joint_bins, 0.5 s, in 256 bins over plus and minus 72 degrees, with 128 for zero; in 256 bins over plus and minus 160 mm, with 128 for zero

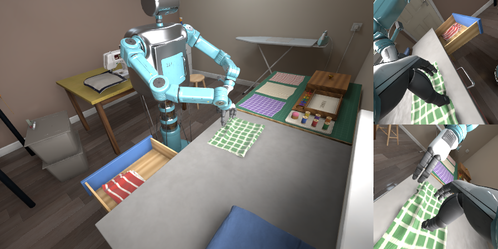R joints 66 17 -66 54 93 -64 -62, 553 -61 894, 0 3 -100, 7 100 3, 75, tips 15 2 124, 22 92 125, 4 92 125. L joints 56 27 -65 89 76 -60 -34, 463 35 893, 0 -2 -100, -14 99 -2, 74, tips 15 -2 124, 21 -92 126, 4 -92 126. Torso joints 359. Base. Camera 918 -820 1461, -54 61 -58, 78 62 -7

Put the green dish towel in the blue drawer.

129 125 128 123 129 127 124 201 128 128 128 128 128 128 128 128 128 128 127 128 126 130 127 124 199 128 128 128 128 128 128 128 128 128 128 128 128 128
